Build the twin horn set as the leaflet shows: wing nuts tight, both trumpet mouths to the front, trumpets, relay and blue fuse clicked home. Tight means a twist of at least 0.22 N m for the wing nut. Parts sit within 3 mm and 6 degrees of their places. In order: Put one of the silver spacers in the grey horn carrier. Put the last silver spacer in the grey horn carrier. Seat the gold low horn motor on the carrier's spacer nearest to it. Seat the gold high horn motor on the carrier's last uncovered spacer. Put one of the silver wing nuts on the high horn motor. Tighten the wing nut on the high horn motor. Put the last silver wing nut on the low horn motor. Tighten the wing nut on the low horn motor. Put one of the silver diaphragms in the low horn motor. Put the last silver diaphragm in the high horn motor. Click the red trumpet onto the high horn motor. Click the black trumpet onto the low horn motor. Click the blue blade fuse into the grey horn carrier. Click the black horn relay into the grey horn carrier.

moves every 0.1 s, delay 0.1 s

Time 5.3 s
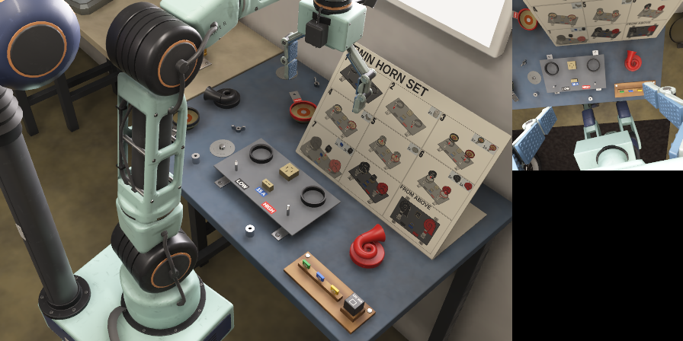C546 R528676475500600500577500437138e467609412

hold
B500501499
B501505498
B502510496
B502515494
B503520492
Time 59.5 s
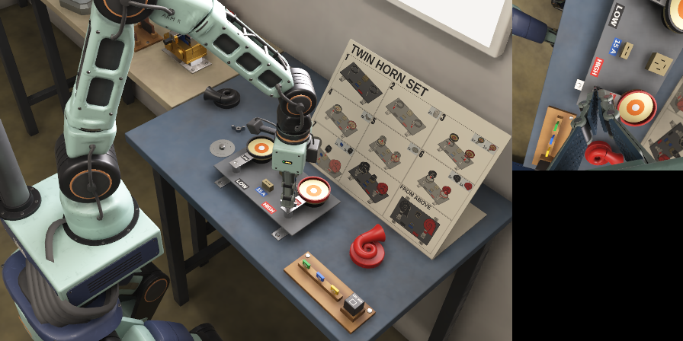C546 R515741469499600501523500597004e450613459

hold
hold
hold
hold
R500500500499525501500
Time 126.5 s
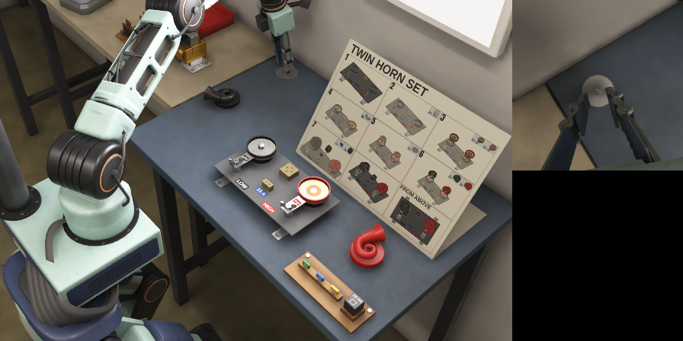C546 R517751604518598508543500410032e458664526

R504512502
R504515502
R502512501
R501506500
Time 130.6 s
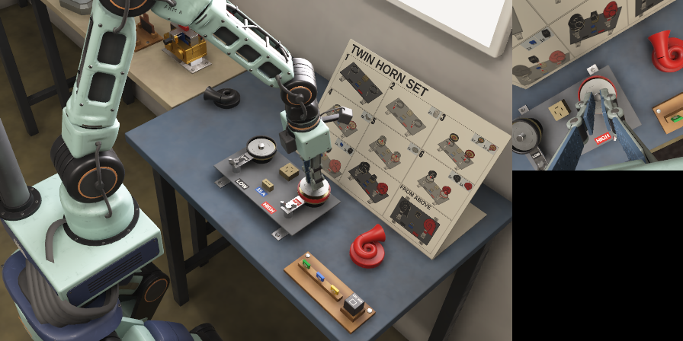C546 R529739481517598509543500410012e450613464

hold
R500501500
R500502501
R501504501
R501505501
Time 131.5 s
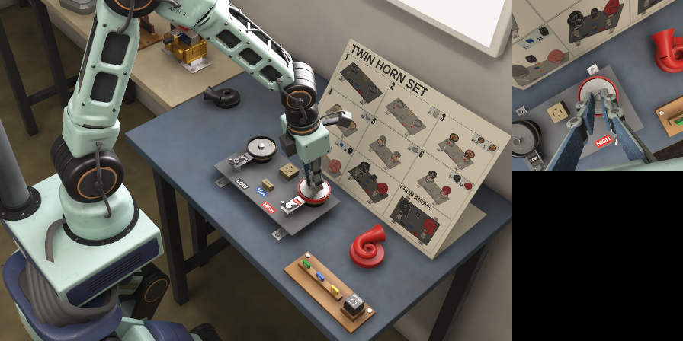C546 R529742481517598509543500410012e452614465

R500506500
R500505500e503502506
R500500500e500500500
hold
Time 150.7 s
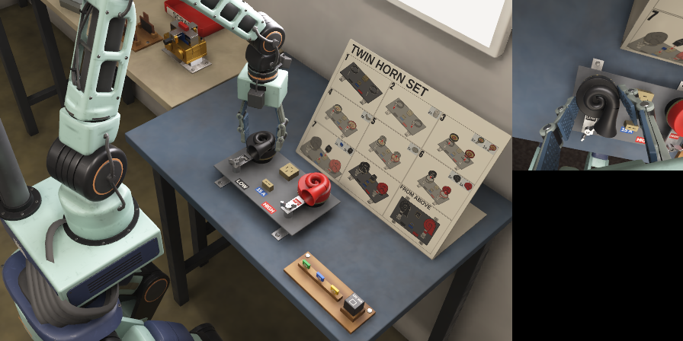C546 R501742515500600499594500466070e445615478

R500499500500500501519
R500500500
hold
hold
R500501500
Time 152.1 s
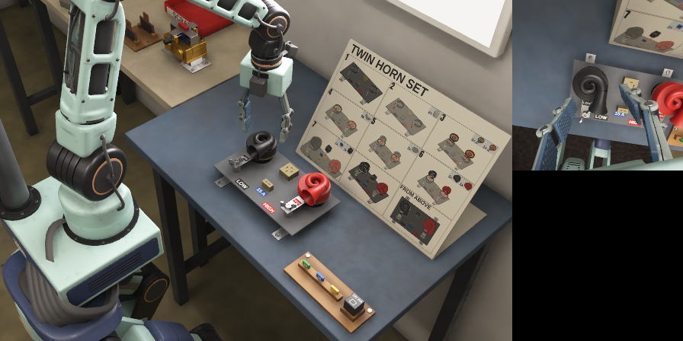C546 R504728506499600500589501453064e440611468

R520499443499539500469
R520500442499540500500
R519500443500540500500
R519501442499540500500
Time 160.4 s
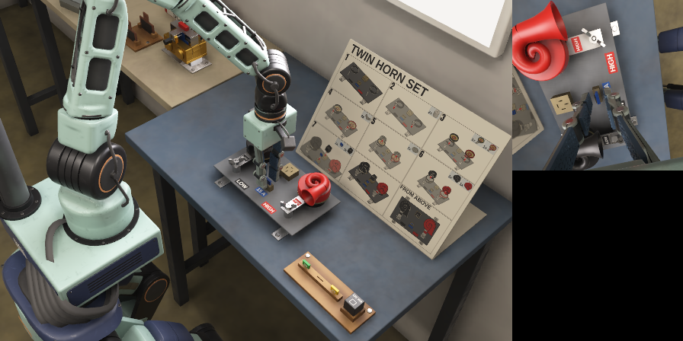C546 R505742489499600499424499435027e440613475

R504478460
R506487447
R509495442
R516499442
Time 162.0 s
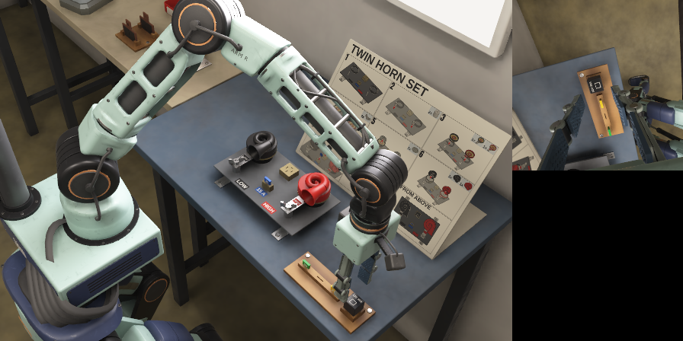C546 R544740413498600501424499435050e483632459

hold
R500500501
hold
hold
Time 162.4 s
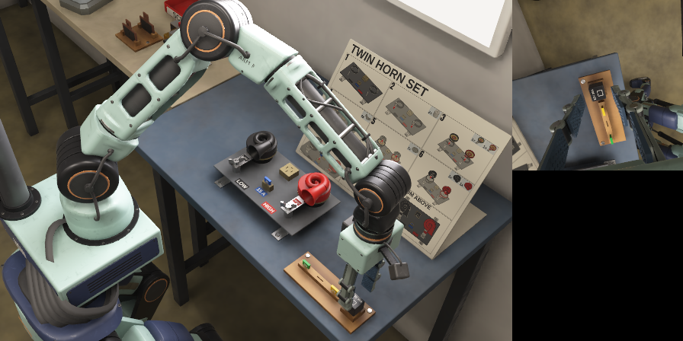C546 R545742413499600501424499435050e483632459

hold
R500509500500501500500
R500518501
R500521501
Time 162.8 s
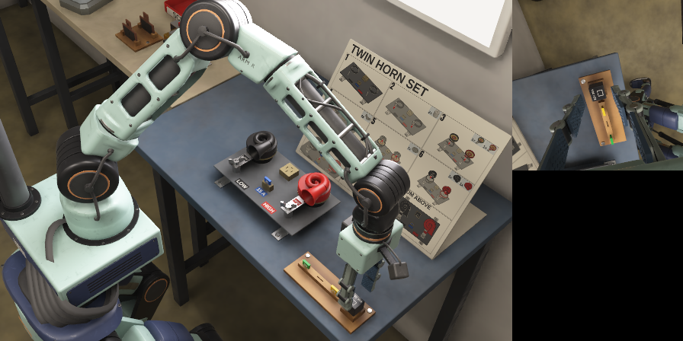C546 R545744413499600501424499435050e484633459

R500517500
R500510500
hold
R500500500
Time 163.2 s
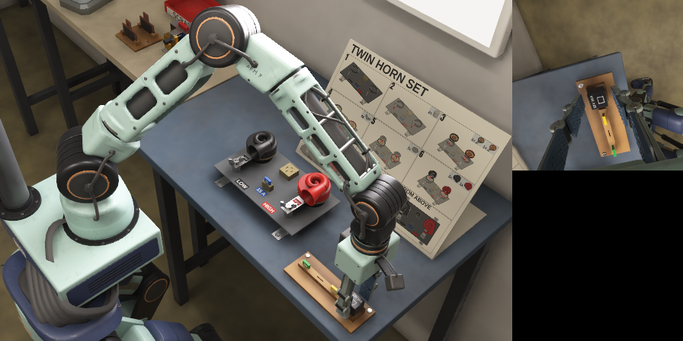C546 R545750413499600501424499435050e486635459

R500500500500500500462
hold
hold
hold
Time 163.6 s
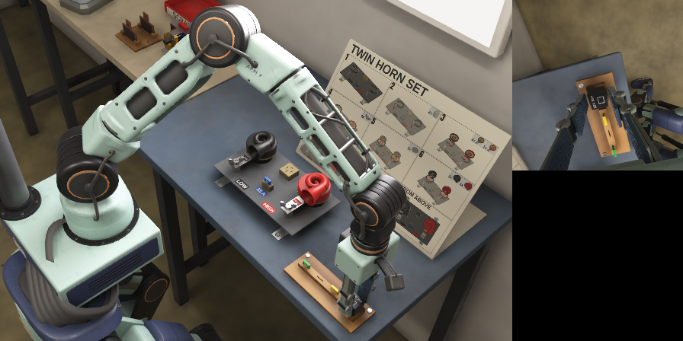C546 R545750413499600501424499435028e486635459

hold
hold
hold
hold
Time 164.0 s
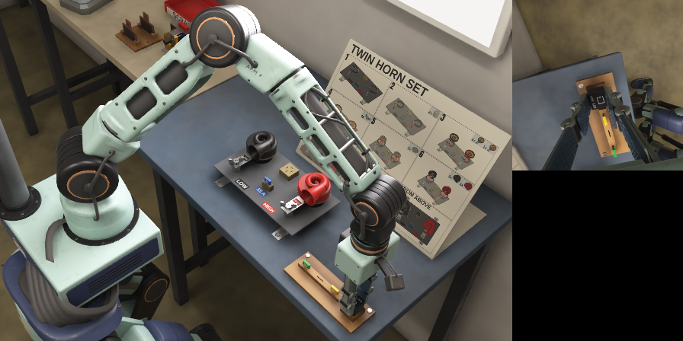C546 R545750413499600501424499435027e486635459

R500486500
R498471502
R490459511
R481457522
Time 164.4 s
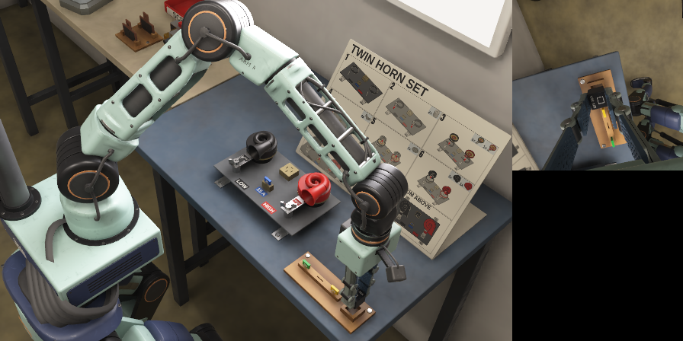C546 R543740415499600501424500435027e480630460

R471465534
R463477542
R460488546499500501500
R459495548
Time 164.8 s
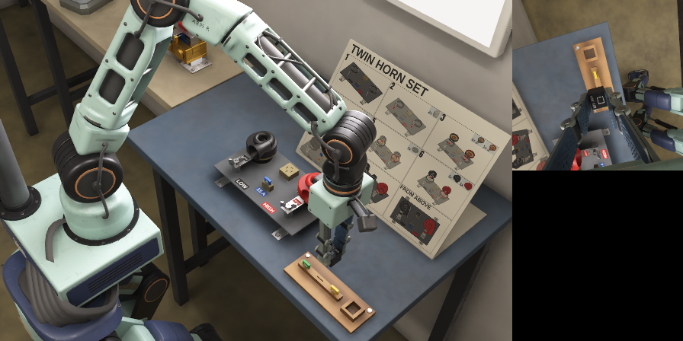C546 R529728432500600499424500435027e459617466

R460499550
R463500551
R468500555
R474500558
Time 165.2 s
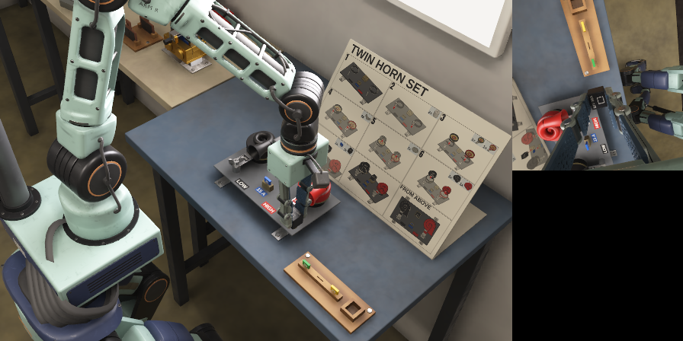C546 R513728454500600499424499435027e440610462

R485500560
R495500562
R507502561e508507532
R516504560
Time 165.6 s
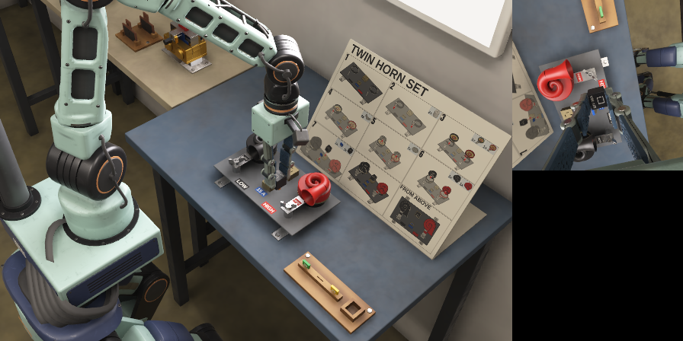C546 R510728480499600498424498435027e438611468

R519512553
R517519543
R511522526
R505521512
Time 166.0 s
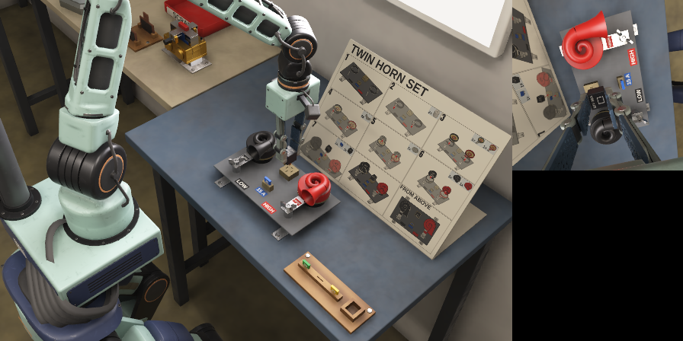C546 R516735499498600498424497435027e445617484

R502513503
R501504500
hold
hold
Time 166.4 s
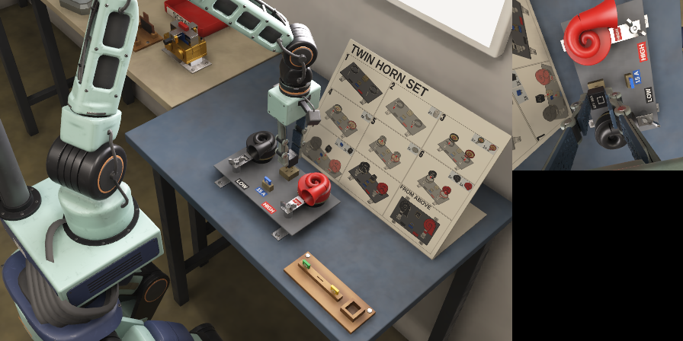C546 R517739500499600499424499435027e447618485

hold
R500502499
R500504499
R500505500
R500505500
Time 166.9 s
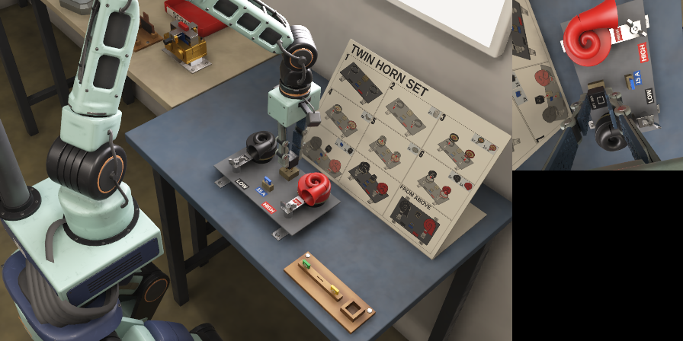C546 R517740499499600499424499435027e447619486

R500505500
R500504500
R500504500
R500504500
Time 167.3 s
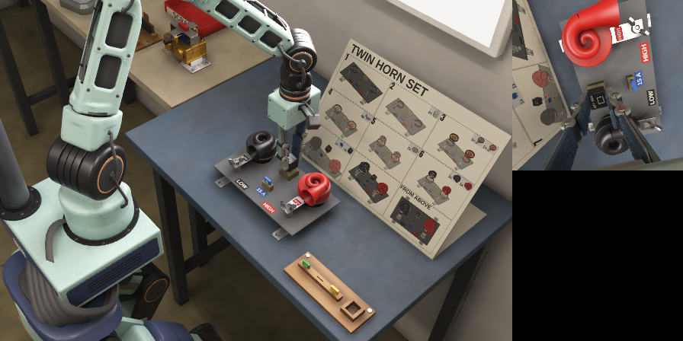C546 R517742499499600499424499435027e448620487

R500505500
R500506500
R500500500
hold
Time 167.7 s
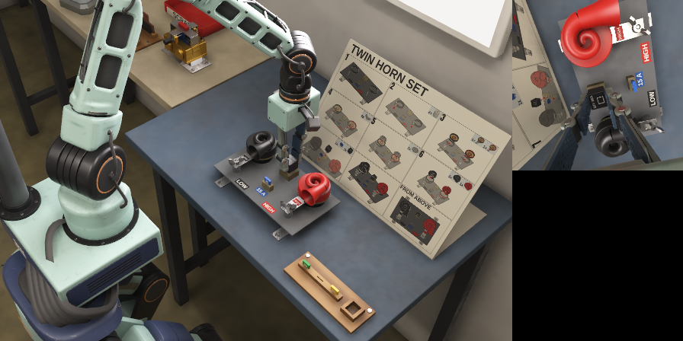C546 R517743499499600499424498435027e448620487

hold
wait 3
R500502500
R500504500
R500507500
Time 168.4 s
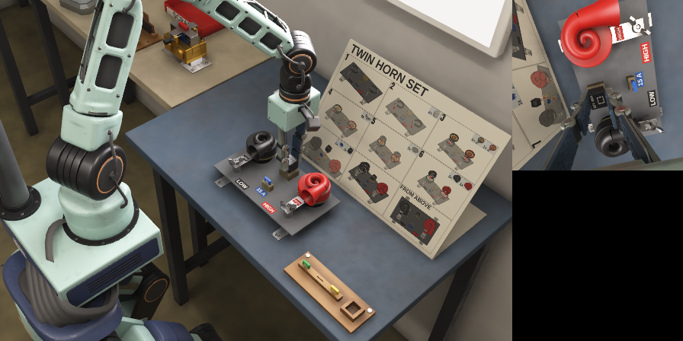C546 R517743499499600499424499435027e449620487

R500509500
R500511500
R500513500
R500515500
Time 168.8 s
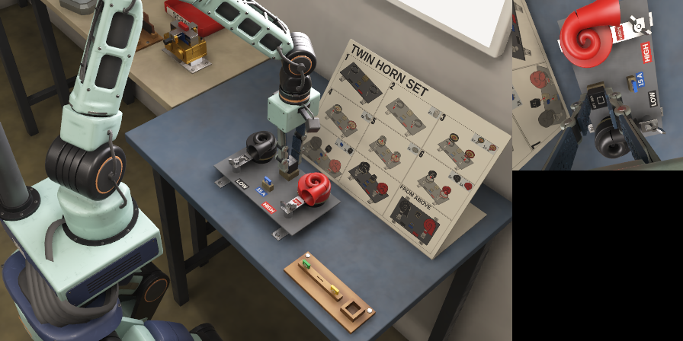C546 R517744499499600499424499435027e449620488

R500515500
hold
hold
R500510500
R500506500
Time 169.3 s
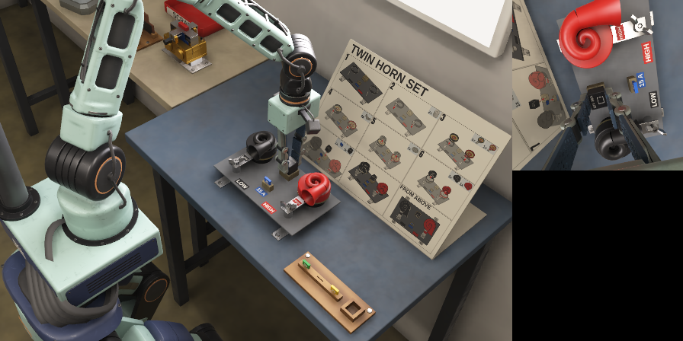C546 R517744499499600500424499435027e450620487

R500501500
R500498500
R500497500
hold
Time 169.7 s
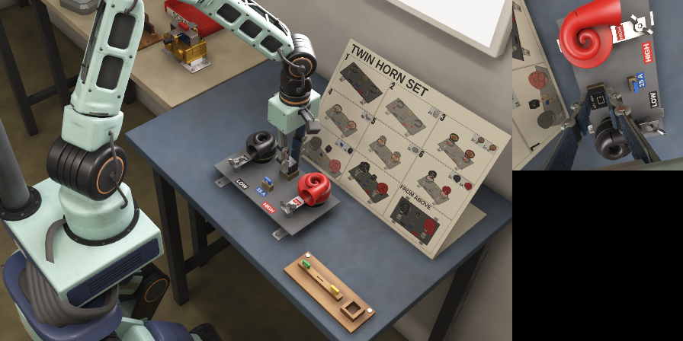C546 R517744499499600500424499435027e449620487

hold
R500498500500500500520
R500499500
hold
R500501500499500500500
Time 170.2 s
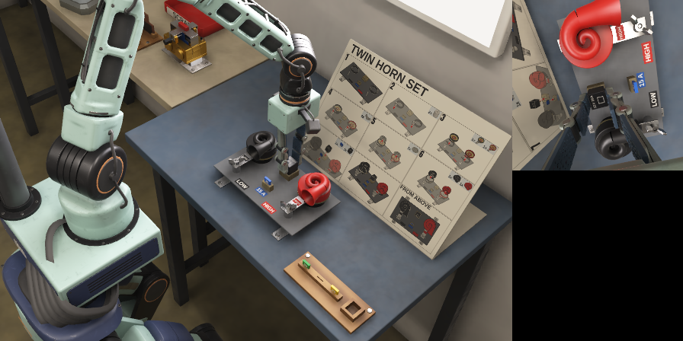C546 R517744499499600500424499435039e449620487

hold
hold
hold
hold
R500488500
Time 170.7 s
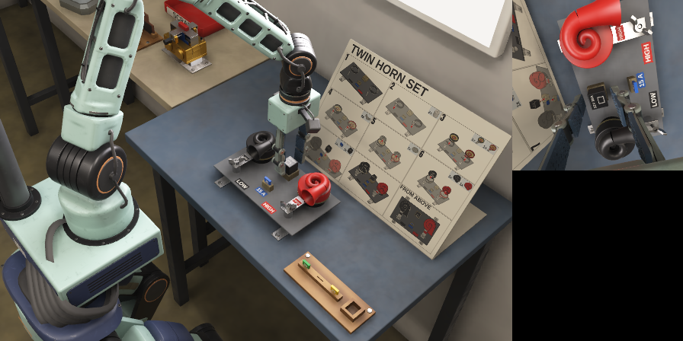C546 R517744499499600499424499435047e449620487

R500474500500500500513
R499461500
R498456499
R493453496
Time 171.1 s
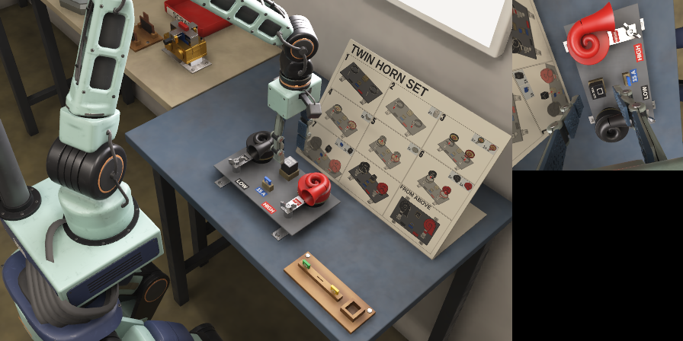C546 R517729499499600499424499435060e443615480

R487454493
R479460489
R474468487
R475478487
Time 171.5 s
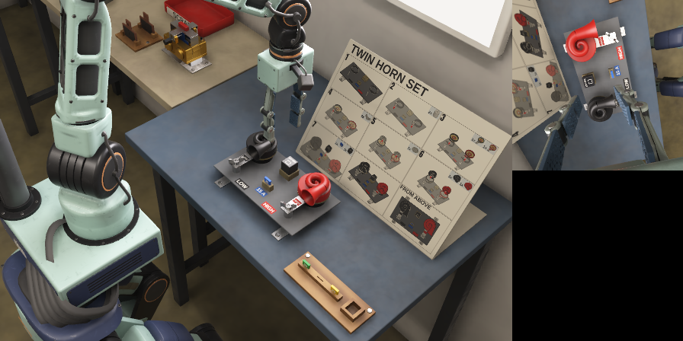C546 R509711495500600499424499435060e433609464

R482488490
R491495495
R496499499
hold
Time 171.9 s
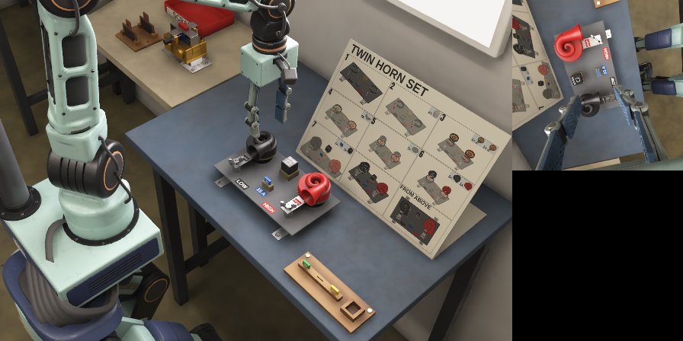C546 R504708492499600499424499435060e430608456

hold
hold
hold
hold
